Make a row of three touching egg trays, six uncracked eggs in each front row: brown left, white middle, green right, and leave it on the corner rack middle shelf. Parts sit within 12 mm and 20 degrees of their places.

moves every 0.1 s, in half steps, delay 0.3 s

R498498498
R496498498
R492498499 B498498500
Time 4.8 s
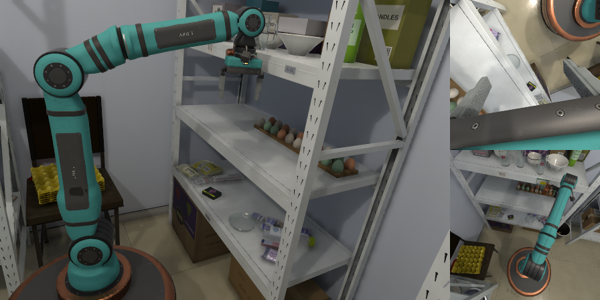C523 R518558497500600500402500478110

R488498503 B496495500
R484498504 B494493500
R477498508 B493492500
R471498509 B492490500
R469498511 B492489500
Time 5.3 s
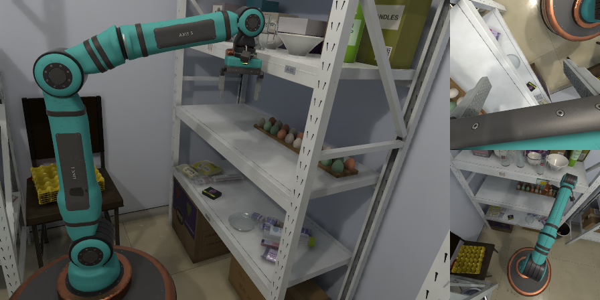C523 R518558497500600500402500478110

R469498513 B491488500
R469496513 B490488500
R467496513 B490489500
R469498511 B491489500
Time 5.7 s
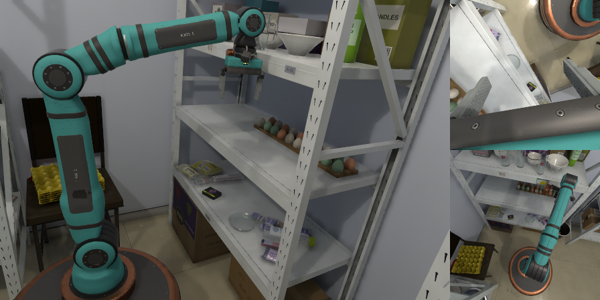C523 R518558497500600500402500478110

R471498511 B492490500
R477498508 B493491500
R479498506 B495494500
R484498504 B496496500
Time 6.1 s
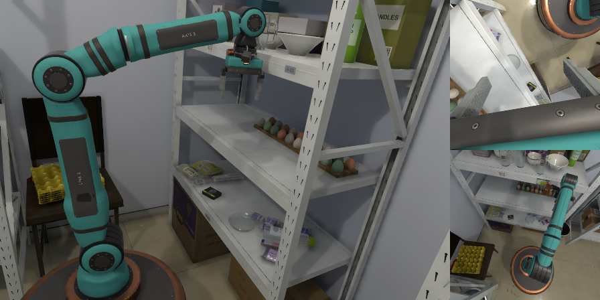C523 R518558497500600500402500478110

B498497500
hold
R498498498
hold
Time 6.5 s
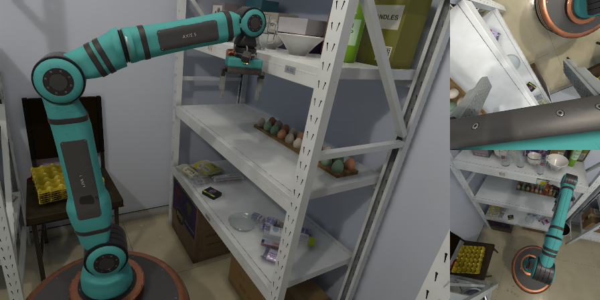C523 R518558497500600500402500478110

hold
hold
hold
R490512499504506500500
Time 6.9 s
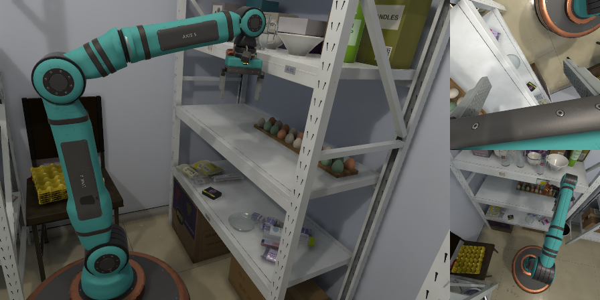C523 R518558497500600500402500478110

R482530502510514501500
R471550507516526502500
R467564511520532502500
R466570515522536502500
R468572517524536500500
